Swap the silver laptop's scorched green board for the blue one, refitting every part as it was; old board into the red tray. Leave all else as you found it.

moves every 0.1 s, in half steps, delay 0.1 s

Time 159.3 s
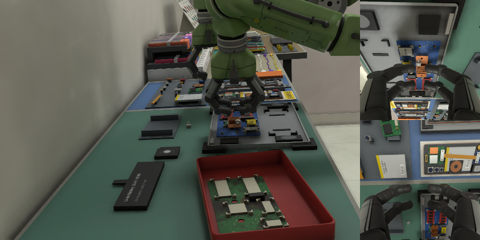C515 R516555550500600499599500489028t519478631i518522631m482522631r482478630e591512553 L526562492503596527401499512015t518516631i518484631m482484630r482516631e596522459

L503500503
hold
hold
hold
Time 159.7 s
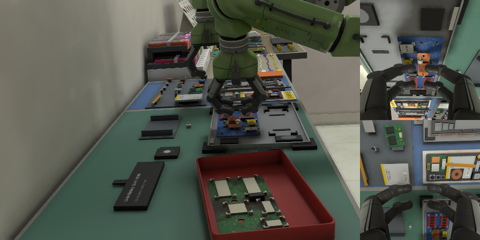C515 R516554554500600500599500489028t519478631i518522631m482522631r482478630e590511554 L526562493503596527401500512015t518516631i518484631m482484630r482516631e597522459

hold
R502500499
R501500497 L501498497
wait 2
L502500499
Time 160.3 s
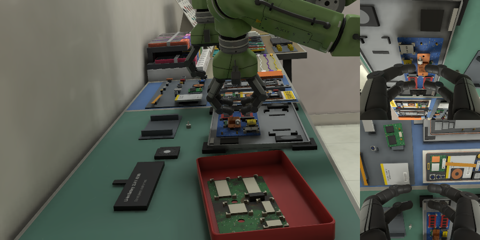C515 R515555553500600500599500489028t519478631i518522631m482522631r482478630e590511554 L526561493503596527401500512015t518516631i518484631m482484630r482516631e597522459

hold
L502506499
L502516499
L500522500500498500500
L501520502
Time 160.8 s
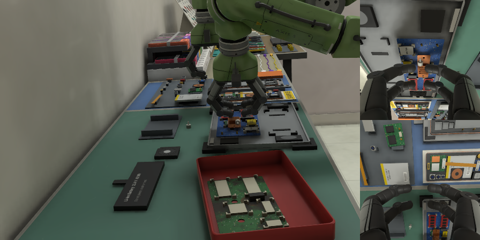C515 R516555553500600500599500489028t519478631i518522631m482522631r482478630e590511554 L526563492503596527401500512015t518516631i518484631m482484630r482516631e597523459

L503514501
L502506499
hold
hold
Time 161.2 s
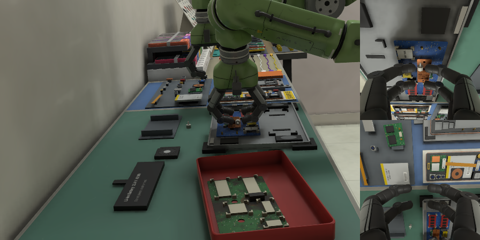C515 R515555553500600500599500489028t519478631i518522631m482522631r482478630e590511554 L526567492503596527401500511015t518516631i518484631m482484630r482516631e598524459

hold
Lt500495500i500505500m500505500r500495500
hold
Li500505500m500505500r500495500
Lt500496500i500505500m500505500r500495500
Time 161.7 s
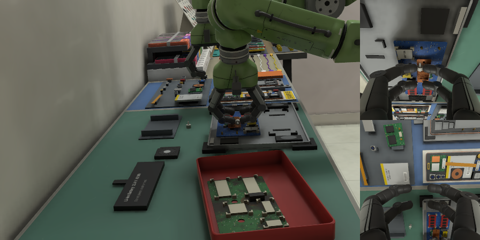C515 R515555553500600500599500489028t519478631i518522631m482522631r482478630e590511554 L526567492503596527401500511008t518512631i518488631m482488630r482512631e597524459

Lt500501500i500501500m500505500r500495500
Li500500499m500505500r500495500
Lt500500499i500502499m500502500r500498500
Lt500496498i500505498m500502498r500498498
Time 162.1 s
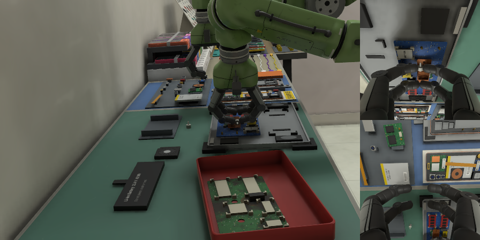C515 R516555553500600500599500489028t519478631i518522631m482522631r482478630e590511554 L526567492503596527401500511007t518512631i518489631m482493631r482507631e597524459

Lt500495498i500507497m500504497r500496497
Lr500496497
hold
Lr500496498
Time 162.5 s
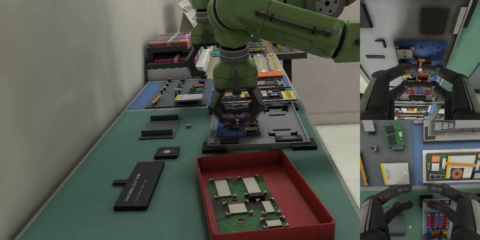C515 R516555553500600500599500489028t519478631i518522631m482522631r482478630e590511554 L526567492503596527401500511005t518511631i518490631m482494630r482506630e597524459

Li500507496
L502498499
L502494499
L503488501
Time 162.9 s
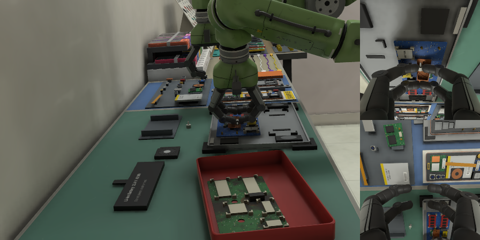C515 R516555553500600500599500489028t519478631i518522631m482522631r482478630e590511554 L526566492503596527401500511005t518511631i518490631m482494630r482506630e597524459

L503482501
L502482499
L502486499
hold
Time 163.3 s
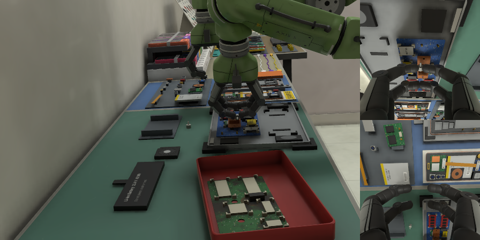C515 R516555553500600500599500489028t519478631i518522631m482522631r482478630e590511554 L526563492503596527401500511005t518511631i518490631m482494630r482506630e597523459

hold
hold
L500498500500504500500
L496498500500510500500
L490498498500518500500
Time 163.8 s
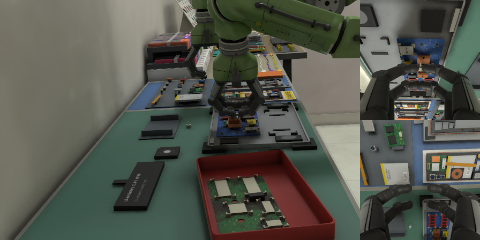C515 R516555553500600500599500489028t519478631i518522631m482522631r482478630e590511554 L526563492503596527401500512005t518511631i518490631m482494630r482506630e597522459

L486498497500526500500
L484498498500532500500
L481500497499536503500
L480498498499536503500
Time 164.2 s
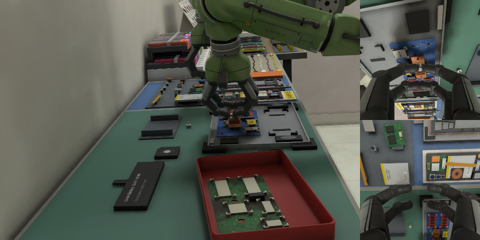C515 R515555553500600500599500489028t519478631i518522631m482522631r482478630e590511554 L523563492508596526405500530005t518511631i518490631m482494630r482506630e591520460

L481498497499536503500
L481498497498538501500
L481498497500538500500
L480498498501538502500
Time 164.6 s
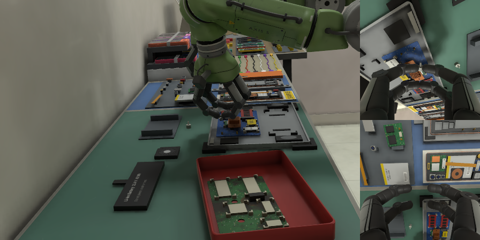C515 R516555553500600500599500489028t519478631i518522631m482522631r482478630e590511554 L519563491514596522417500555005t518511631i518490631m482494630r482506630e584516461

L480500498499536503500
L481498497498536501500
L481498497498538501500
L481498497501538502500
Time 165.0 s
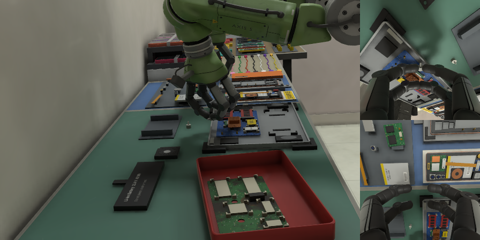C515 R515555553500600500599500489028t519478631i518522631m482522631r482478630e590511554 L514563491520597517435500576005t518511631i518490631m482494630r482506630e577512463

L481500497501536502500
L480498498499536503500
L480498498499538503500
L479500496498538501500
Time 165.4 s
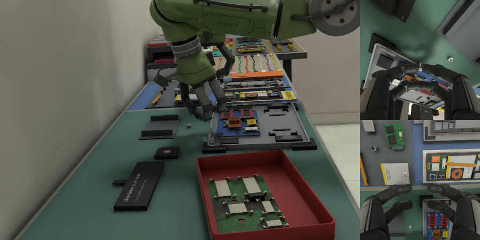C515 R515555553500600500599500489028t519478631i518522631m482522631r482478630e590511554 L510563490523597511459499591005t518511631i518490631m482494630r482506630e570508465

L480500498498536501500
L482502499501536502500
L484504498501536502500
L488504498499534503500
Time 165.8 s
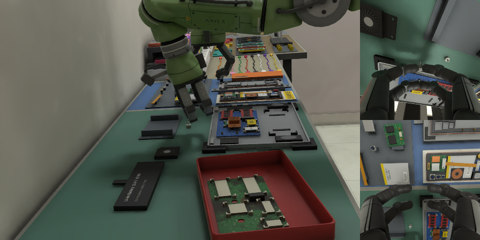C515 R515555553500600500599500489028t519478631i518522631m482522631r482478630e590511554 L505563489525597504486500599005t518511631i518490631m482494630r482506630e564503468

L490504498499530503500
L495506498500520500500
L495510498500510500500
L496524500
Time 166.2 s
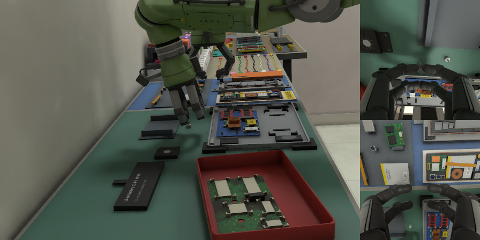C515 R516555553500600500599500489028t519478631i518522631m482522631r482478630e590511554 L502565489525597498508500600005t518511631i518490631m482494630r482506630e561502469

L498536501501502502500
L500530500
L502518499
L502508499
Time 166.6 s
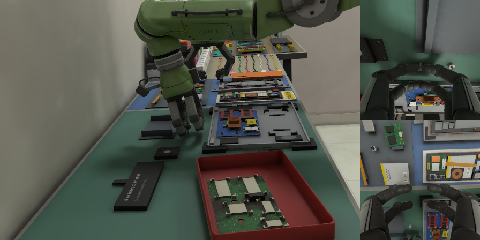C515 R515555553500600500599500489028t519478631i518522631m482522631r482478630e590511554 L501571489524597498510500600005t518511631i518490631m482494630r482506630e560504469

hold
hold
hold
Lt500497499i500505498m500503499r500497499
Lt500499499i500502499m500501499r500499499
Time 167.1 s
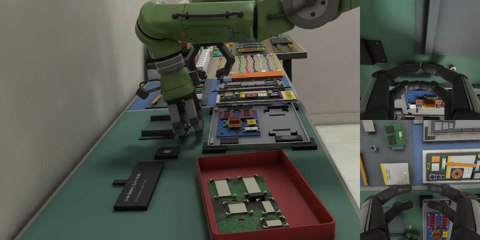C515 R516555553500600500599500489028t519478631i518522631m482522631r482478630e590511554 L501572489524597498510500600005t518511631i518490631m482494630r482506630e561505469

Lt500501500i500499500m500499500r500501500
Lt500502500
Lt500503500i500497500m500498500r500502500
Lt500503500i500497500m500497500r500503500
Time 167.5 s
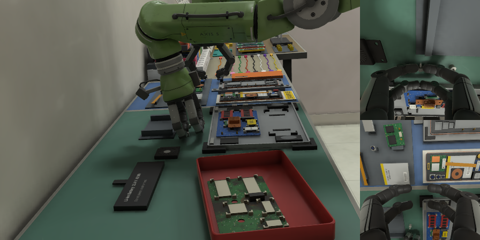C515 R515555553500600500599500489028t519478631i518522631m482522631r482478630e590511554 L501572489524597498510500600007t518512631i518489631m482492630r482507630e561505469

Lt500505500i500494500m500493500r500507500
Li500494500m500491500r500509500
hold
Li500498500m500496501
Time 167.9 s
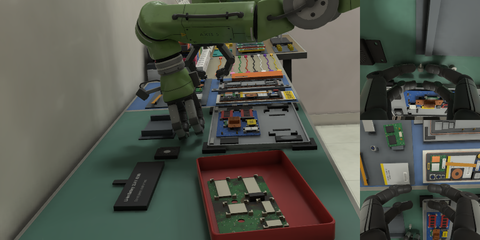C515 R515555553500600500599500489028t519478631i518522631m482522631r482478630e590511554 L501572489524597498510500600018t518518631i518483631m482485630r482515630e561505469

Lm500498501
hold
Lr500501500
hold
L502496499
L504488498
L504478498
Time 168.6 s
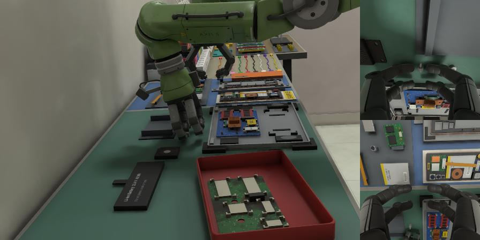C515 R515555553500600500599500489028t519478631i518522631m482522631r482478630e590511554 L501572489524597498510500600020t518518631i518482631m482482631r482518630e561505469

L502474499
L502476499
L503484501
hold
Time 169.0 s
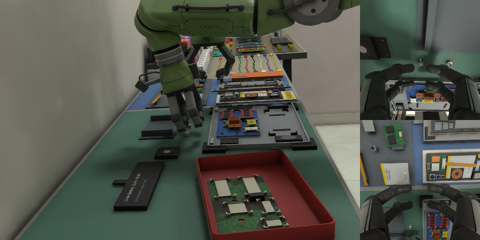C515 R516555553500600500599500489028t519478631i518522631m482522631r482478630e590511554 L502567489524597498510499600020t518518631i518482631m482482631r482518630e561503469

hold
hold
L502492499t500498499i500502499m500502499r500499499
L502486499499500503500t500496498i500505498m500505498r500496498
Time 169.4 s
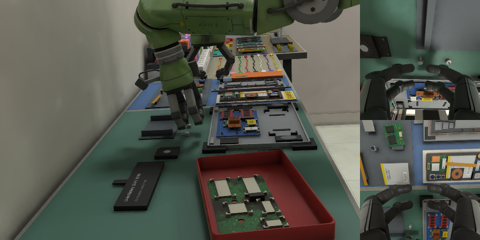C515 R515555553500600500599500489028t519478631i518522631m482522631r482478630e590511554 L502567489524597498510500600020t518518631i518482631m482482631r482518630e561502469

L504488498500500511500t500499500i500501500m500501500r500499500
L504494498502500519500t500498499i500503499m500503499r500497499
L504494498503500527500t500501501i500498501m500498501r500501501
L503492501503500533500r500501501
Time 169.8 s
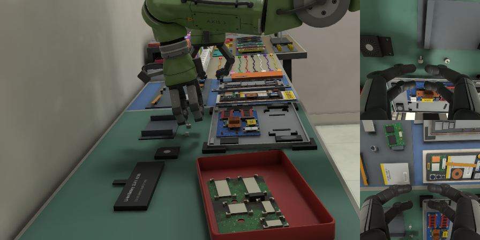C515 R515555553500600500599500489028t519478631i518522631m482522631r482478630e590511554 L501565489514599499510500600014t518515630i518485630m482485630r482515629e565504468

L502494499502500536500i500498501m500498501
L497494499503500538500
L496496502505500537500
L496496502505500537500
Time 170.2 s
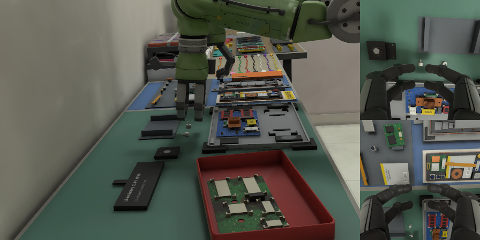C515 R516555553500600500599500489028t519478631i518522631m482522631r482478630e590511554 L500563489487599501510500600017t518516630i518483630m482484631r482516630e579512465

L494498501503500538500
L492500501503500538500
L490500502503502538500
L489500500503502538500
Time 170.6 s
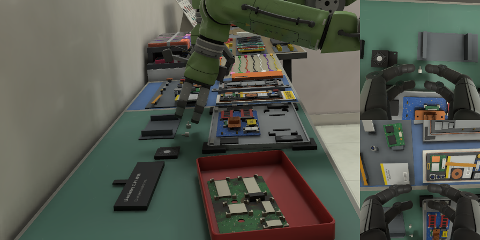C515 R516555553500600500599500489028t519478631i518522631m482522631r482478630e590511554 L497563489460592504510500600017t518516630i518483630m482484631r482517630e592519462

L489502500503500538500
L489504500505500537500
L492504501503500538500
L496504500503500538500
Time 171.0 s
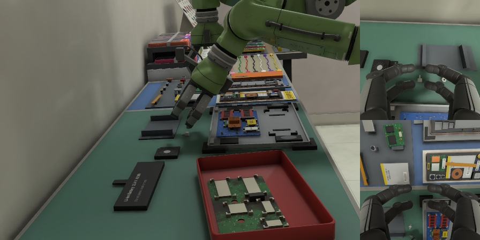C515 R516555553500600500599500489028t519478631i518522631m482522631r482478630e590511554 L494563490437578506510500599017t518516630i518483630m482484631r482517630e603523458

L498502501504500535500
L500502500505502531500
L503502501502502521500
L503500501501500513500
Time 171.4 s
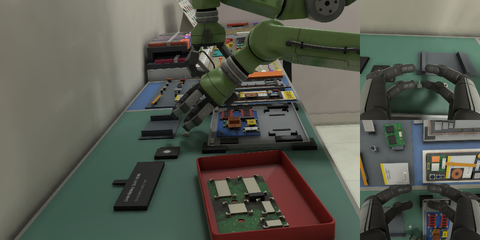C515 R516555553500600500599500489028t519478631i518522631m482522631r482478630e590511554 L493564490421561509511500599017t518516630i518483630m482484631r482517630e612526454

L502500499501500506500
hold
hold
hold
L500512500498498501500
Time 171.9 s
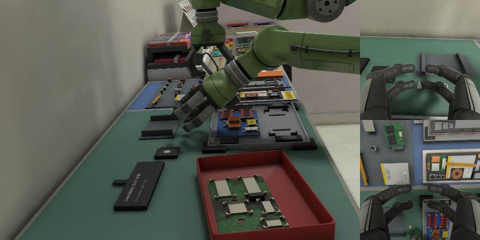C515 R515555553500600500599500489028t519478631i518522631m482522631r482478630e590511554 L493564490419558509511500599017t518516630i518483630m482484631r482517630e614526453

L500524500
L500526500500498500500
L502522499
hold
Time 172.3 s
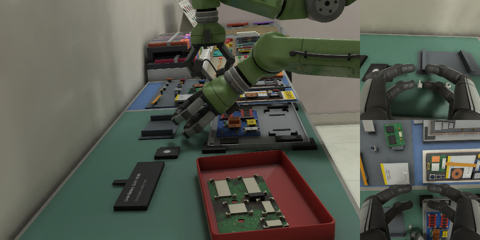C515 R516555553500600500599500489028t519478631i518522631m482522631r482478630e590511554 L493568490419558507509500600017t518516630i518483630m482484631r482517630e614527453

L503502501
hold
hold
Lt500497500i500503500m500503500r500498500
Lt500495500i500505500m500505500r500496500
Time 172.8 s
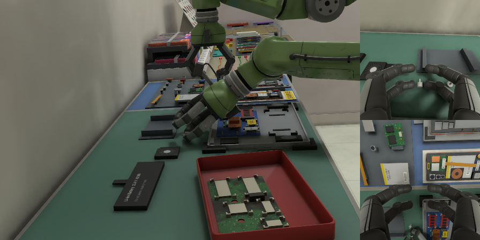C515 R516555553500600500599500489028t519478631i518522631m482522631r482478630e590511554 L493569490419558507509500600017t518516630i518483630m482483630r482516630e614527453

Lt500495500
Lt500496500i500505500m500505500r500496500
Lt500497500i500505500m500505500r500496500
Lt500497500i500505500m500505500r500496500
